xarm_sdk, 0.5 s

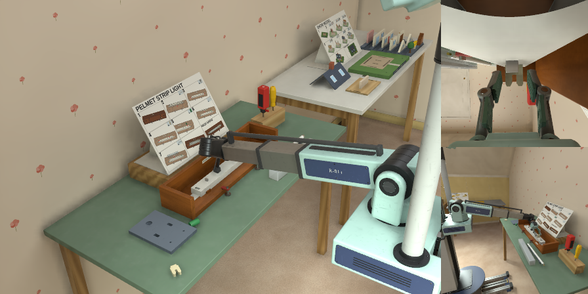R 781 -247 72, -1 -86 -50, 100 -1 -1, 40. Base. Camera -223 1178 1107, 53 -68 -50, -81 -59 -5
arm.set_servo_cartesian([781.2, -246.6, 71.8, -178.8, 59.9, 90.5])
arm.set_gripper_position(356)
base.move(0.0, 0.0, 0.0)

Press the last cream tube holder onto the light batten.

arm.set_servo_cartesian([756.1, -163.1, 98.4, -199.9, 55.0, 69.2])
arm.set_gripper_position(391)
base.move(-0.2, 0.0, 0.0)
